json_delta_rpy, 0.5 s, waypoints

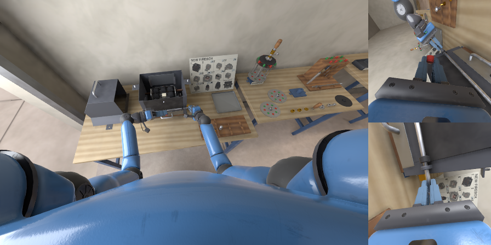R 634 -86 142, 83 29 -49, 50 3 87, 9. L 532 94 241, 31 -91 -26, 34 36 -87, 17. Base. Camera 95 -4 905, 48 -3 -88, -6 -100 0

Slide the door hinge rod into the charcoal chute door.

{"right": {"position": {"x": -1.0, "y": 4.6, "z": 0.7}, "rotation": {"roll": 0.2, "pitch": 0.0, "yaw": -0.4}, "grip": 0.00}, "left": {"position": {"x": -0.1, "y": -0.2, "z": 0.2}, "grip": 0.00}}
